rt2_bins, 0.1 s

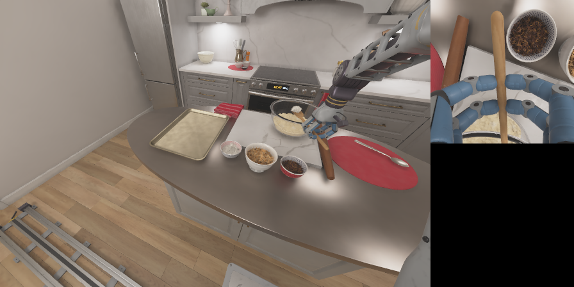R 856 22 176, 4 2 -100, -41 91 1, 7, tips 18 -12 129, 18 10 129, -18 11 129, -18 -11 129. Base. Head 23 41. Camera 244 223 559, 69 29 -66, 39 -92 0

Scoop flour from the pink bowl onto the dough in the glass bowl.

0 140 114 128 127 128 135 255 128 128 128 128 128 128 128 128 128 128 128 128 128 128 128 128 128
